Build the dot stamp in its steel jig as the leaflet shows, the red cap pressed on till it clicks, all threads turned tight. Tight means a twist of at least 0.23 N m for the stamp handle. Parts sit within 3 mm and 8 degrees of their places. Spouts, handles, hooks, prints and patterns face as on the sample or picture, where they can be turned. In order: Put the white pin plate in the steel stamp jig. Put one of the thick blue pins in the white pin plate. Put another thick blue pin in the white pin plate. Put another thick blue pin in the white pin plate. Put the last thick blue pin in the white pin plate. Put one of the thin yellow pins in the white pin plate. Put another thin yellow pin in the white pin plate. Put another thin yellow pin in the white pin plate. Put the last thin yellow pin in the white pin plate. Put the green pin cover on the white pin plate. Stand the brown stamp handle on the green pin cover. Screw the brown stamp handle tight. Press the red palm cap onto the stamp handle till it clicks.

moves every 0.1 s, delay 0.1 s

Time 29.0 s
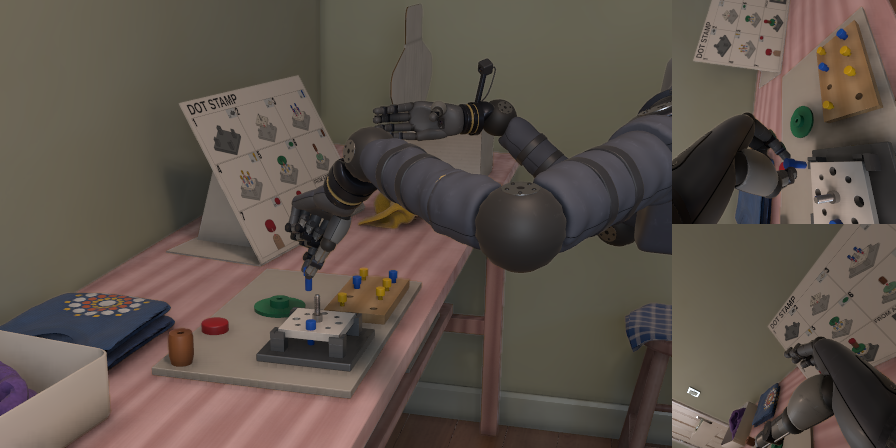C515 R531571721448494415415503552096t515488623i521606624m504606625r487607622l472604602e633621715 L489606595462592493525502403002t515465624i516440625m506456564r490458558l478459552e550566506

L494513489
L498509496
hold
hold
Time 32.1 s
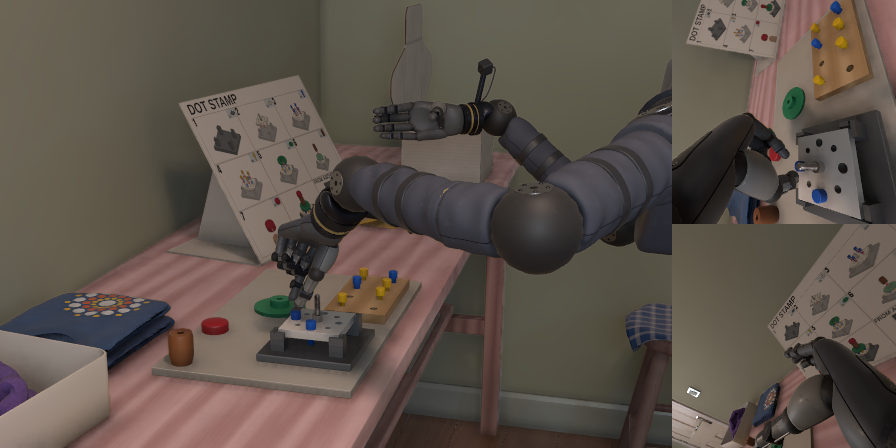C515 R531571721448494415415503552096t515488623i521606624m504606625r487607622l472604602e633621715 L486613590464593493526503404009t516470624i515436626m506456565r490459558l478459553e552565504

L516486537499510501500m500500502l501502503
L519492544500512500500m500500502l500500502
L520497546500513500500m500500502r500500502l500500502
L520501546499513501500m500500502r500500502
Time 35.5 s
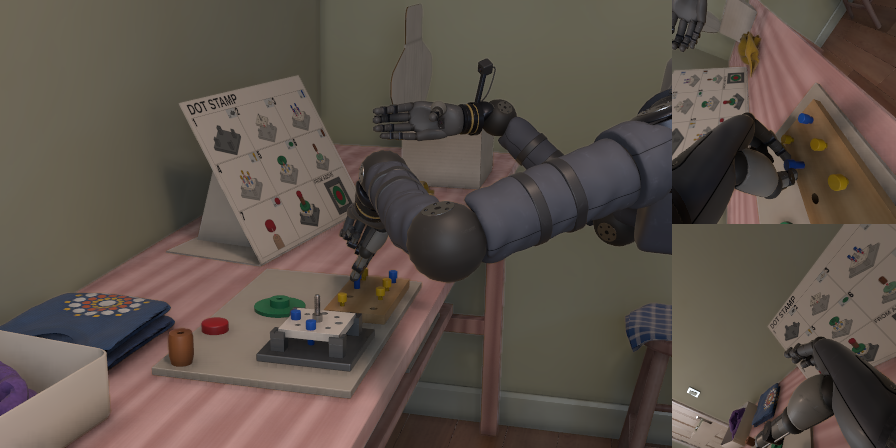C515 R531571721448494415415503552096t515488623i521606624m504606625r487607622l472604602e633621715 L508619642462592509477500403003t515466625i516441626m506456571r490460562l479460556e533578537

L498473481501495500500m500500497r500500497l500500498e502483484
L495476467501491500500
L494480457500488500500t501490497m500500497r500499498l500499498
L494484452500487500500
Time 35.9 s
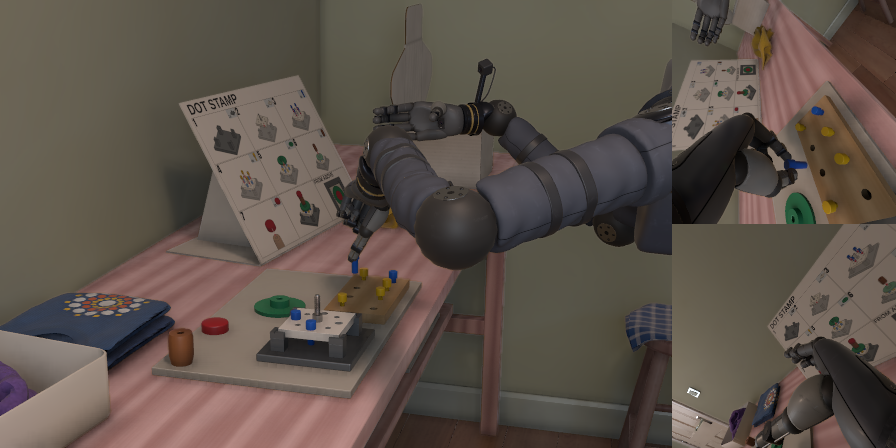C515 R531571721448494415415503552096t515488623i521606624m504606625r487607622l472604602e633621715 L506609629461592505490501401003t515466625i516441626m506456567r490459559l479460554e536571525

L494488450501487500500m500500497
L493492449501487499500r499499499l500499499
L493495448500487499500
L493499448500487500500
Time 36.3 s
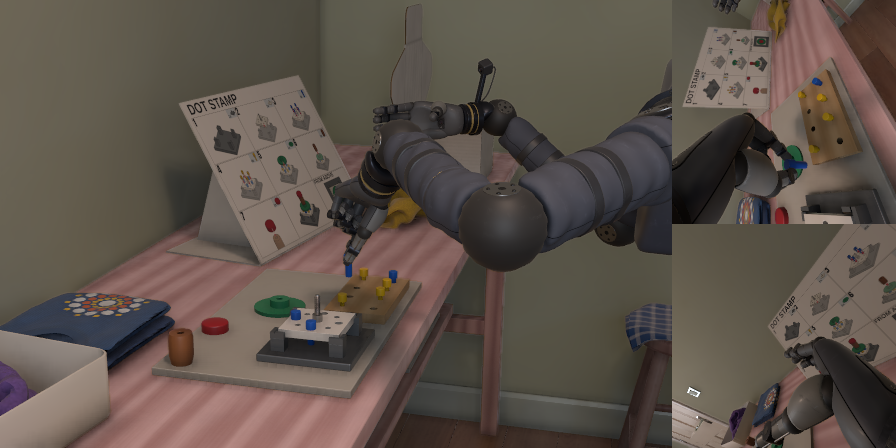C515 R531571721448494415415503552096t515488623i521606624m504606625r487607622l472604602e633621715 L504605609461592499507502400003t515466625i516441626m506456565r490458558l478459552e545568512

L493502451500488500500
L494506456500490500500
L495511466500492500500
L497515481500495500500
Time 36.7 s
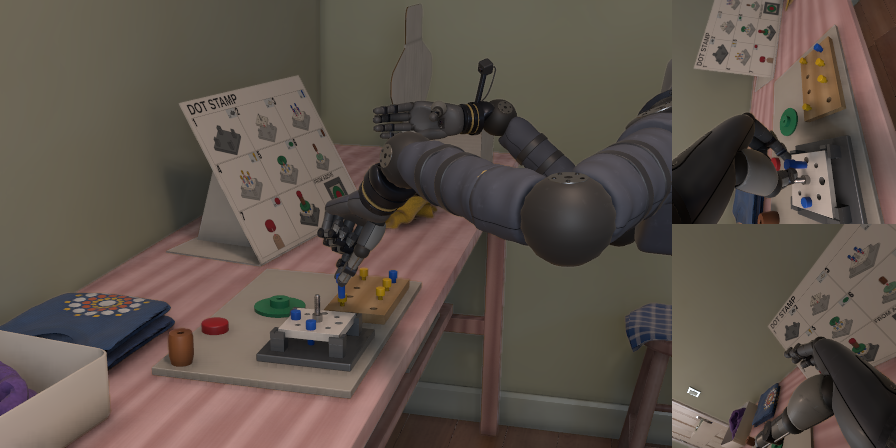C515 R532571721448494415415503552096t515488623i521606624m504606625r487607622l472604602e633621715 L502607588461592493524503403003t515466625i516441626m506456565r490458558l478458552e559562498

L498514492
hold
L500501500
hold
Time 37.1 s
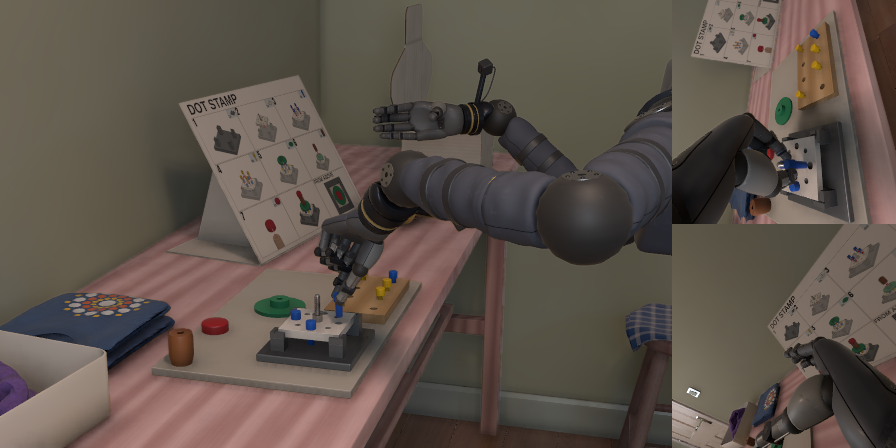C515 R531571721448494415415503552096t515488623i521606624m504606625r487607622l472604602e633621715 L501611584462592492527503404003t515466625i516441626m506456565r490458558l478458552e563561495

hold
L500502500500500501500
L500504500499499502500
L500505500
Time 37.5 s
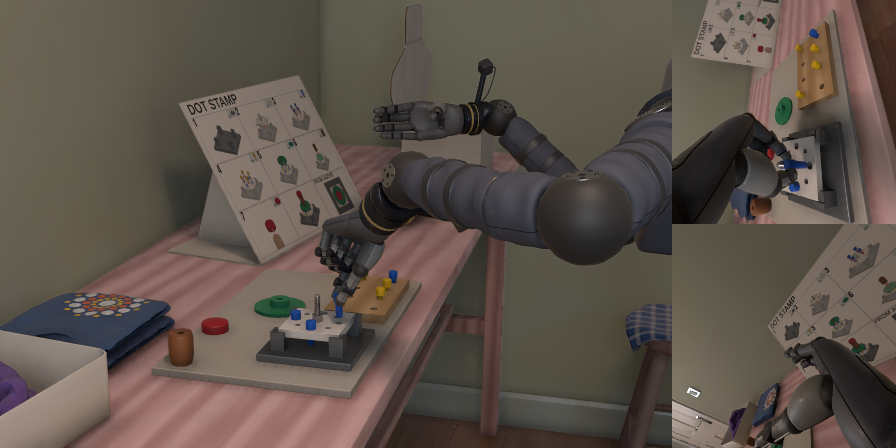C515 R531571721448494415415503552096t515488623i521606624m504606625r487607622l472604602e633621715 L501612584461592492527503404003t515466625i516441626m506456565r490458558l478458552e563561495

L500505500500500500500
L500505500
L500505500
Lt502491497
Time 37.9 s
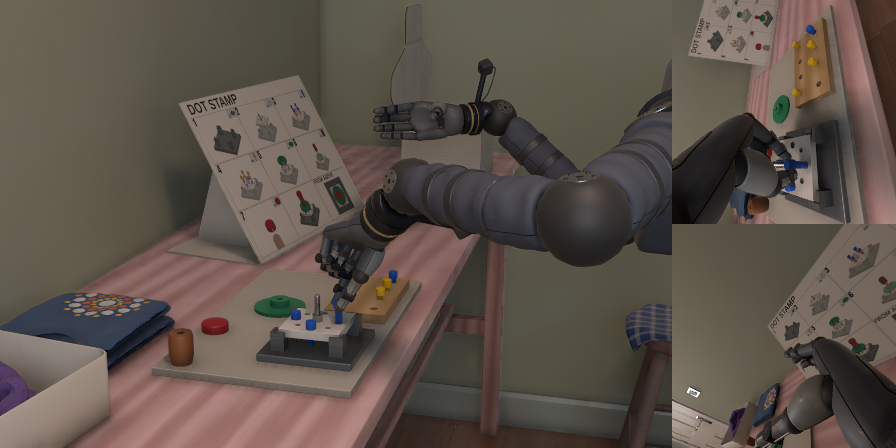C515 R531571721448494415415503552096t515488623i521606624m504606625r487607622l472604602e633621715 L501614584460591491527503404003t515466625i516441626m506456565r490458558l478458552e563561496

hold
hold
L501506500t500495499i500505499
L501511500t499500500i500499500
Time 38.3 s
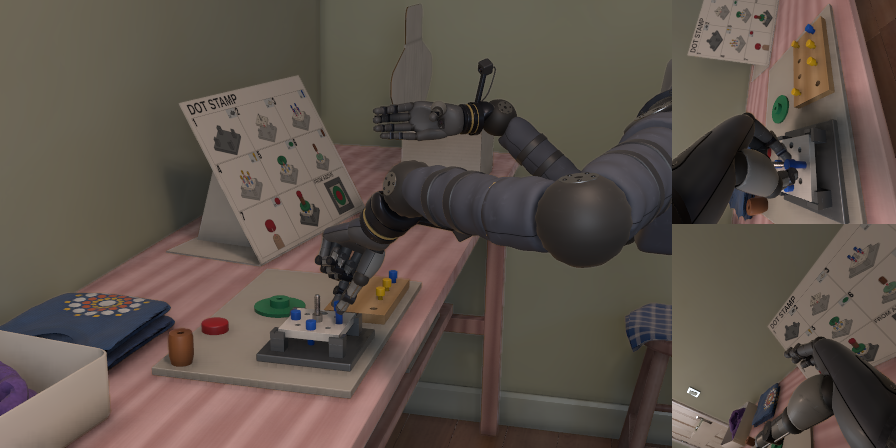C515 R531571721448494415415503552096t515488623i521606624m504606625r487607622l472604602e633621715 L501614584460591491527503404003t516466625i516441626m506456564r490458558l478458552e563561496

L500511500t499501500i500499500
L500508500t500503500i500498500
L500504500t500504500i500497500
Lt500504500i499495499m500500502r500500502l500500501
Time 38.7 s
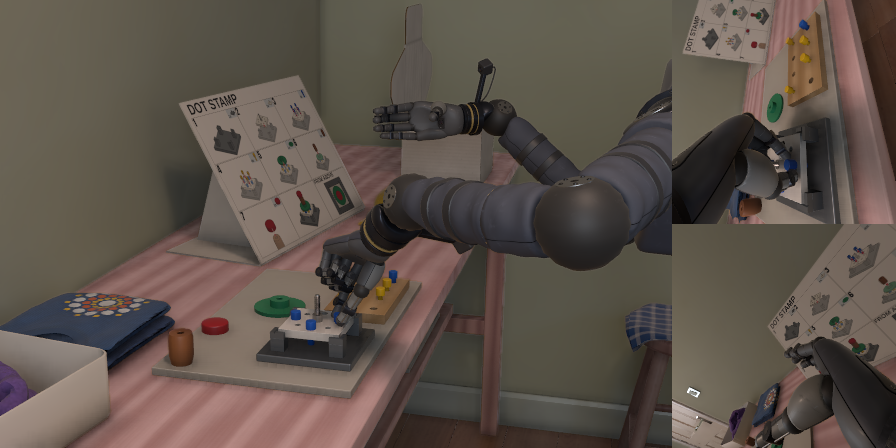C515 R531571721448494415415503552096t515488623i521606624m504606625r487607622l472604602e633621715 L501619585460591491527503404007t515469625i516439626m506456564r490458558l478458552e562562496

Lt500504500i499497499r500501504l500502503
Lm500501507l500501502
L500499500r500500504l501502504
L500492500m500499504r500499503
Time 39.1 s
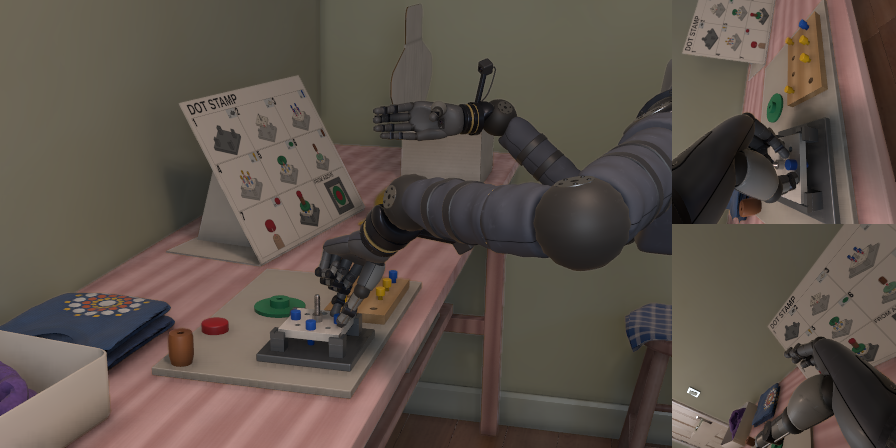C515 R531571721448494415415503552096t515488623i521606624m504606625r487607622l472604602e633621715 L501619584460591491527503404011t515472625i515435626m507457571r490459562l478460555e562562496

L500483501t501500500i500501500m500500502r500500502l501501504
L503478507500501500500t500498500m500500502r500500502l500500502
L506479516500503500500l500500502
L510484528500507500500m500500502r500501501
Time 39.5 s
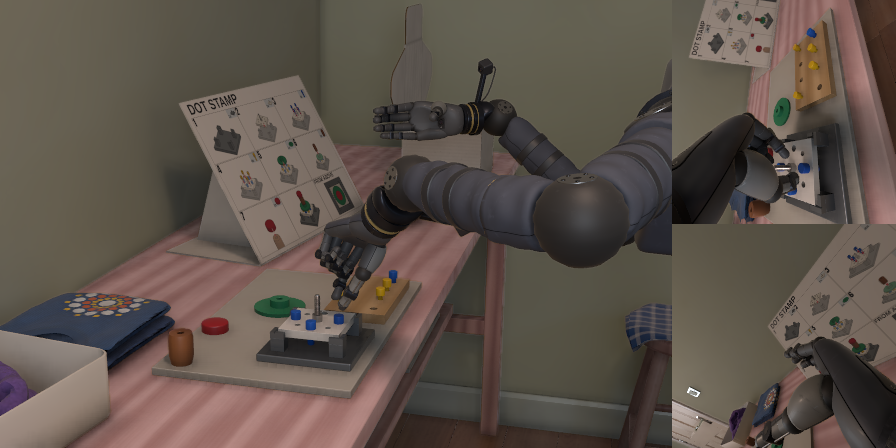C515 R532571721448494415415503552096t515488623i521606624m504606625r487607622l472604602e633621715 L502612587460591492526503403010t515471625i515436626m507457573r490459565l478461559e562561496

L513488538499510500500r500501501e476507519
L516492544499512499500
L517495547499513499500
L517498547500512500500
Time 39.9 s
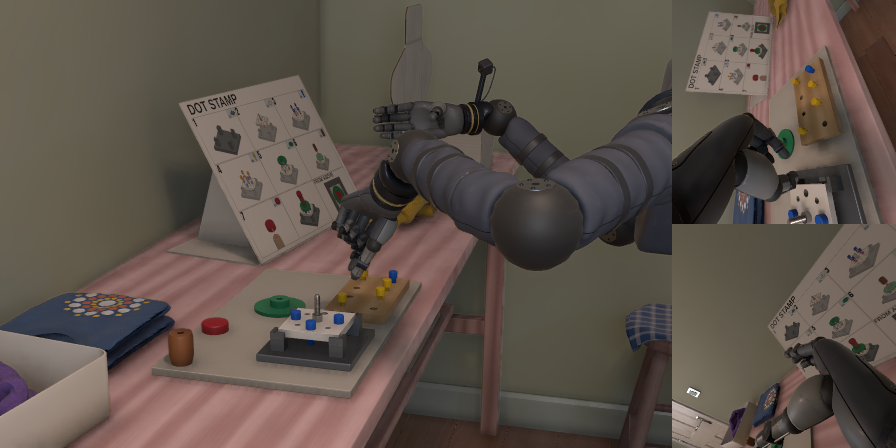C515 R531571721447494415415503552096t515488623i521606624m504606625r487607622l472604602e633621715 L508607604460592497510501401009t515470625i515436626m507457574r490460566l478461560e552565504

L516499547500512500500
L516502547500512499500
L517505547500512499500
L517507546499512500500e479509539
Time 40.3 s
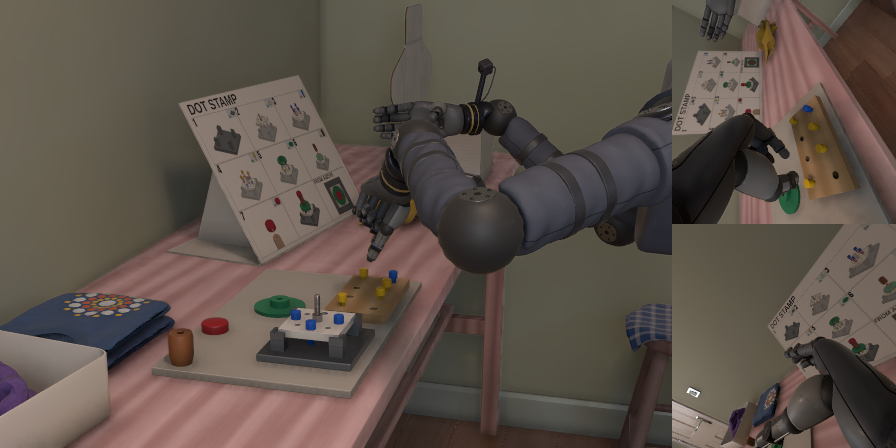C515 R531571721447494415415503552096t515488623i521606624m504606625r487607622l472604602e633621715 L515607625461592504492501400009t515470625i515436626m507457574r490460566l478461560e540571519

L516509545499513500500e482508539
L515513542500512499500e486509537
L513518536500509499500
L508519523500506500500
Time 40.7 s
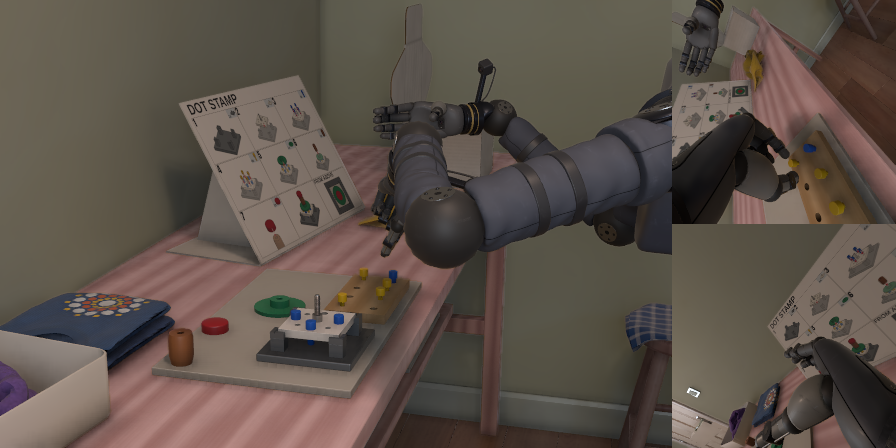C515 R531571721447494415415503552096t515488623i521606624m504606625r487607622l472604602e633621715 L522613646463592510473500404009t515470625i515436626m507457574r490460566l478461560e531576540

L504517511
L501509503501501500500
L501503500
hold
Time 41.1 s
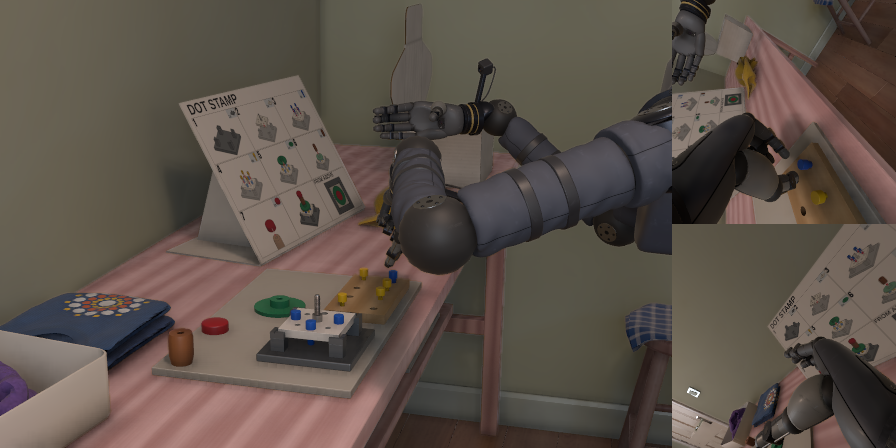C515 R531571721448494415415503552096t515488623i521606624m504606625r487607622l472604602e633621715 L523618649463592511470500405009t515470625i515436626m507457574r490460566l478461560e531579542

hold
L501506499
L501512499
L501514499
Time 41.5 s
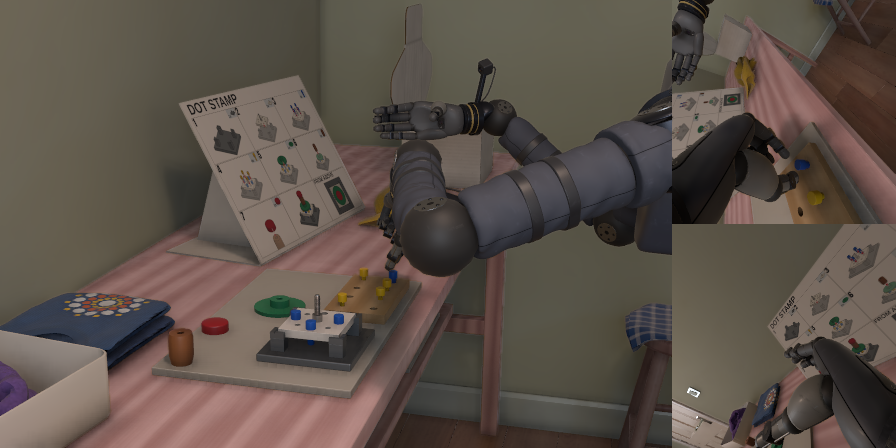C515 R531571721448494415415503552096t515488623i521606624m504606625r487607622l472604602e633621715 L523621649464592511470500405009t515470625i515436626m507457574r490460566l478461560e531580542

L501511500
L500506500
hold
L500500500
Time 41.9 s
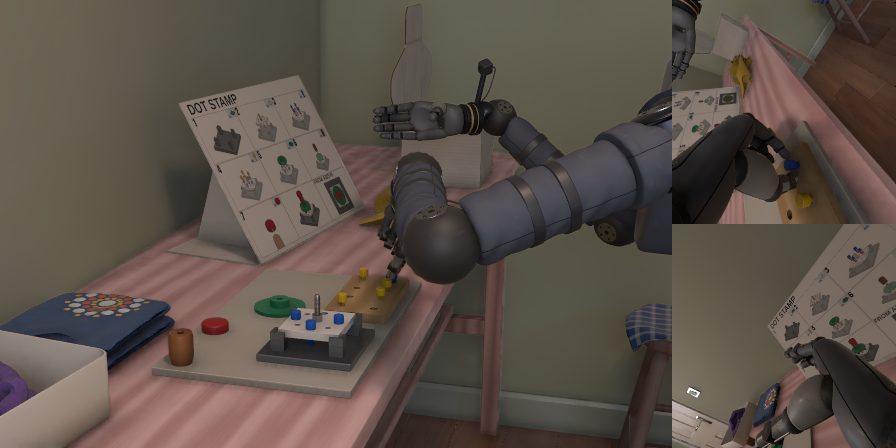C515 R531571721448494415415503552096t515488623i521606624m504606625r487607622l472604602e633621715 L523624649463592511470500405009t515470625i515436626m507457574r490460566l478461560e532581542

hold
Lt500495500i500505500
Lt500494500
Lt500494500i501506500
Lt500499499i500502499
Lt500495498i501506498m500500499r500500499l501500499
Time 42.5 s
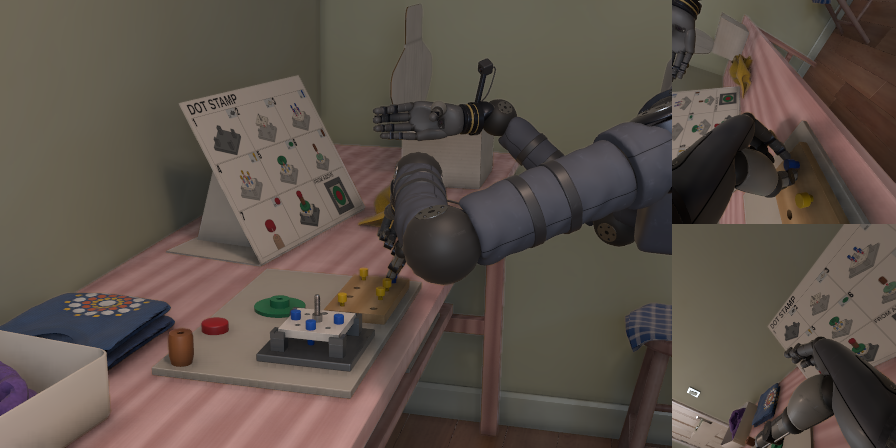C515 R531571721448494415415503552096t515488623i521606624m504606625r487607622l472604602e633621715 L523624649463592512470500405003t515466625i516440626m507457574r490460566l478461560e532581542

Lt501492497i501508497m500500497r500500497l501500497
L500498500
L500491500m500500497r500500497l501500497
L499483499m500500497r500500497l501500497
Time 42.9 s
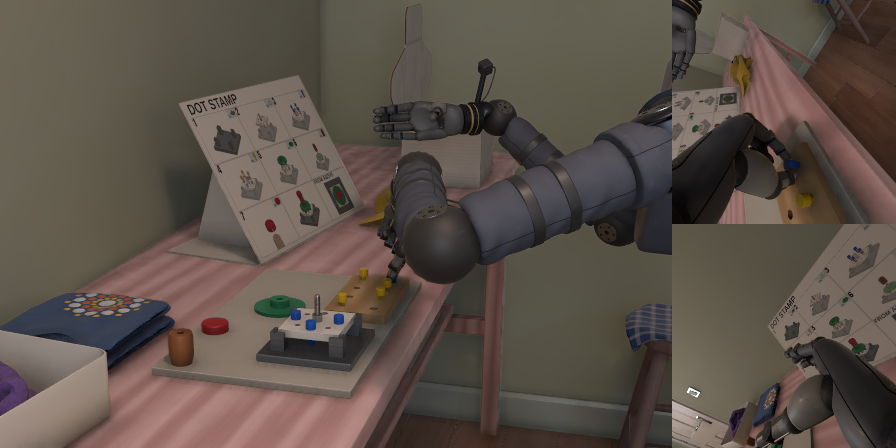C515 R531571721448494415415503552096t515488623i521606624m504606625r487607622l472604602e633621715 L523623649464592511470500405002t515466624i516441625m507457572r490460563l479461557e532581542

L497476493500498500500m500500497
L494472486500496500500m500500497r500500497l500500498
L487473473500491500500
L480477462500487500500m500500497r500499498l500499498
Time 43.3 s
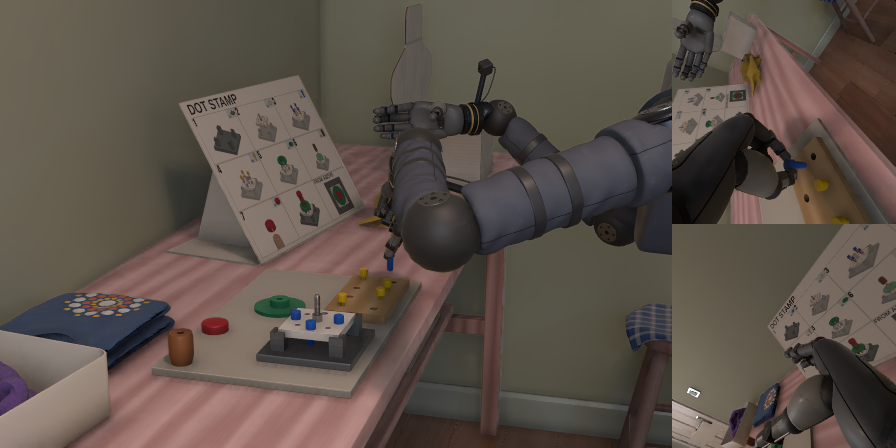C515 R531571721448494415415503552096t515488623i521606624m504606625r487607622l472604602e633621715 L520611643462592509477500403002t515466624i516441625m507456568r490460559l479461554e532575536

L477482456501486500500
L476487454501486500500
L476491452500486500500m500499498r500499499l500499499e520487461
L475494452500485500500e521486465
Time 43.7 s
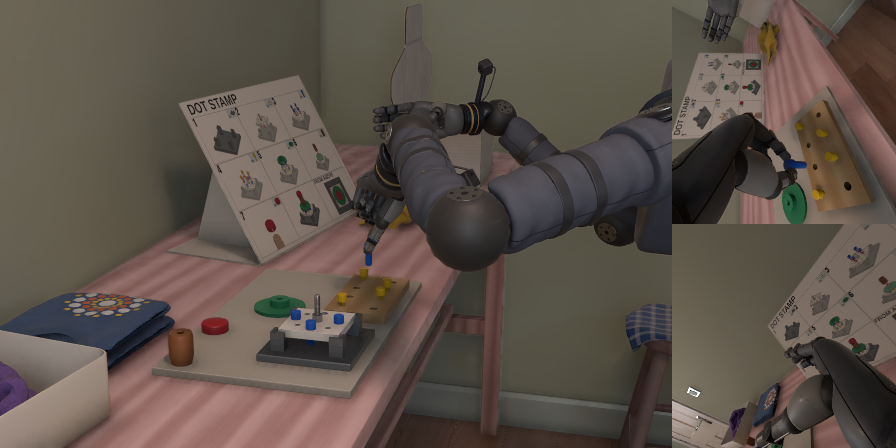C515 R531571721448494415415503552096t515488623i521606624m504606625r487607622l472604602e633621715 L510605622461592502499501400003t515466624i516441625m507456565r490459558l479460552e540570519

L475497453501485500500e523489467
L475501453501486500500e524489469
L477505456500487500500
L480509463500489500500
